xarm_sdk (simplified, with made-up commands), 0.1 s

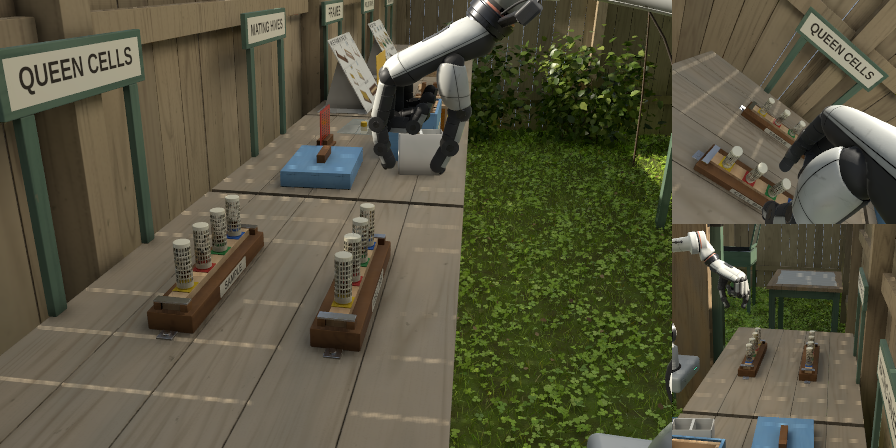R 458 -144 241, 5 0 -100, 100 3 5, 27, tips 21 33 176, 21 101 179, 9 62 105, -14 57 93, -30 55 85. Camera 365 719 471, 21 -91 -36, -97 -23 0
arm.set_servo_cartesian([458.2, -143.8, 240.5, 177.3, 0.1, 91.6])
arm.set_gripper_position(170)
arm.move_thumb(20.9, 32.6, 176.5)
arm.move_index(21.1, 100.7, 178.6)
arm.move_middle(9.0, 61.7, 105.0)
arm.move_ring(-13.9, 56.6, 93.3)
arm.move_little(-30.0, 55.3, 84.7)

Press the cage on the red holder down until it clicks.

finish()
